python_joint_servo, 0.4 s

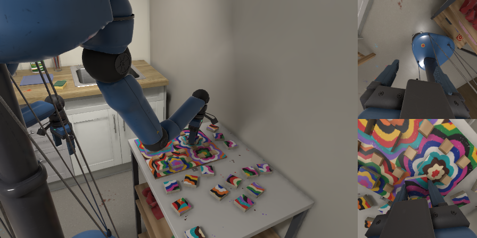R joints 1 22 84 5 -107 -106, 562 -209 919, -2 8 -100, 96 28 0, 53. L joints 7 -49 143 0 -94 -7, 147 224 906, 0 0 -100, 0 -100 0, 94. Torso joints 746. Base. Camera -293 -671 1571, 73 47 -49, 56 -83 5
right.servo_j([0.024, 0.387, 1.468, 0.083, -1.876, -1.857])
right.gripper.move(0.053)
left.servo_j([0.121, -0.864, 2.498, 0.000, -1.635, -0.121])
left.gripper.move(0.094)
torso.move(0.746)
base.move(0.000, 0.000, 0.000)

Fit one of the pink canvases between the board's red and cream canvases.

right.servo_j([-0.140, 0.356, 1.466, 0.058, -1.881, -2.387])
right.gripper.move(0.043)
left.servo_j([0.117, -0.864, 2.498, 0.000, -1.635, -0.117])
